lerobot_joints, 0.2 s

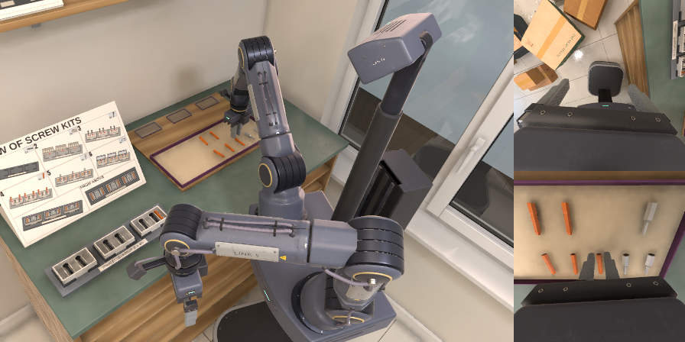R joints 81 26 -16 97 14 39 -43, 37 -634 42, 0 0 -100, -87 -49 0, 17. L joints -25 19 0 89 -18 81 29, 429 117 319, 0 0 -100, 0 -100 0, 110. Torso joints 584. Base. Camera 535 535 1135, -33 -62 -71, -93 34 13
{"right_j1.pos": 81.0, "right_j2.pos": 26.2, "right_j3.pos": -16.4, "right_j4.pos": 96.5, "right_j5.pos": 13.7, "right_j6.pos": 39.0, "right_j7.pos": -43.2, "right_grip.pos": 16, "left_j1.pos": -25.0, "left_j2.pos": 18.8, "left_j3.pos": -0.4, "left_j4.pos": 89.4, "left_j5.pos": -18.3, "left_j6.pos": 80.9, "left_j7.pos": 29.0, "left_grip.pos": 100, "t1.pos": 584.3, "forward.pos": 0.0, "left.pos": 0.0, "turn_left.pos": 0.0}

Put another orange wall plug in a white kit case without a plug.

{"right_j1.pos": 81.5, "right_j2.pos": 28.0, "right_j3.pos": -15.8, "right_j4.pos": 96.6, "right_j5.pos": 14.4, "right_j6.pos": 37.1, "right_j7.pos": -43.9, "right_grip.pos": 16, "left_j1.pos": -25.0, "left_j2.pos": 18.8, "left_j3.pos": -0.4, "left_j4.pos": 89.4, "left_j5.pos": -18.3, "left_j6.pos": 80.9, "left_j7.pos": 29.0, "left_grip.pos": 100, "t1.pos": 584.3, "forward.pos": 0.0, "left.pos": -0.1, "turn_left.pos": 0.0}
